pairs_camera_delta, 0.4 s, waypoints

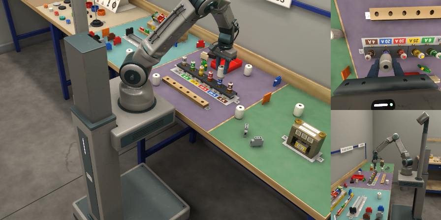R 268 -193 1613, -2 78 63, -69 -47 55, 36. Base. Camera 968, 3 -79 -62

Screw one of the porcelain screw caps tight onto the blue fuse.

position x=-1 y=+30 z=+23 grip=-10 | base forward=+0 left=+0 turn_left=+0.0
